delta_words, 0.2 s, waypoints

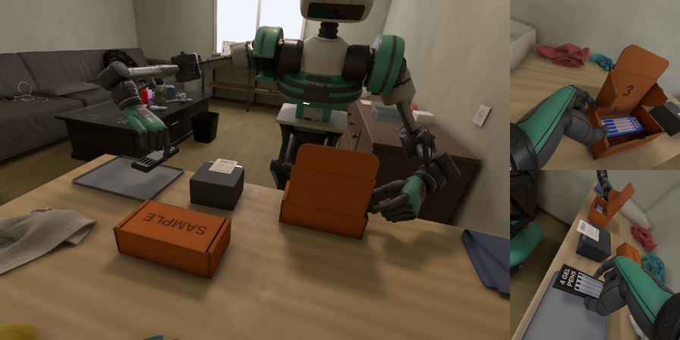R -253 320 664, 0 100 1, 89 0 -46, 26, tips 15 20 124, 15 78 125, 7 45 63, -10 42 56, -22 41 51. L 301 339 509, -84 52 17, 22 5 97, 23, tips 21 -20 124, 18 -72 125, 6 -44 72, -10 -41 64, -21 -39 58. Base. Camera 412, 4 46 88, 100 -8 0

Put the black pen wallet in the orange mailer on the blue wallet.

R down 1 near 2 tipaway 0 close 15t502520496i502480497m500500500r500501500l501499500 L down 1 near 1 open 1t494499500i497498500m500500500r500500499l499500499 B500500500
